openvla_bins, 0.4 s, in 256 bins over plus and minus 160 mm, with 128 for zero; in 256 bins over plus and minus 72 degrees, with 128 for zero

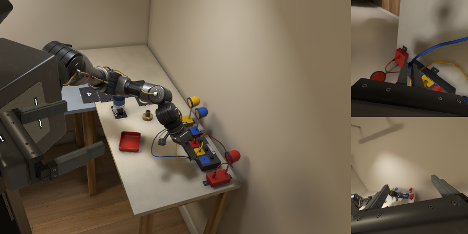R -155 16 493, 75 -29 60, 65 53 -54, 110. L 67 159 1292, 48 83 30, -40 -10 91, 11. Base. Camera 1022, 12 -76 -63

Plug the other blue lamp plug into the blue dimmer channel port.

128 128 128 128 128 128 255 132 112 118 105 71 96 0 128 128 128
